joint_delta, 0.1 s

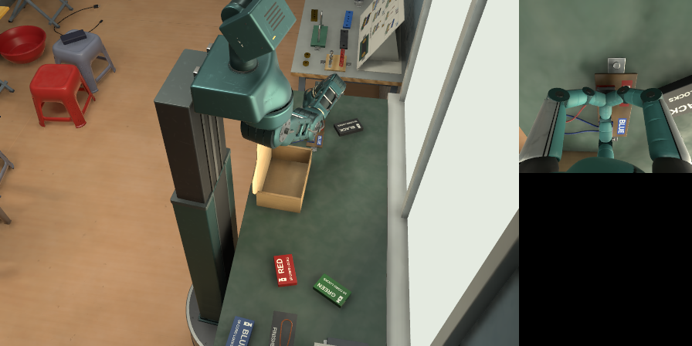R joints -77 42 47 40 -81 99, 128 535 813, -1 1 -100, 91 -42 -1, 0, tips 0 -6 135, 6 4 135, -6 4 135. Torso joints 674. Base. Camera 311 -867 2180, -18 62 -76, 97 26 -2

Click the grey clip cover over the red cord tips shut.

R499508461501519484502t500512492i483491486m517491486 T499 B500500500
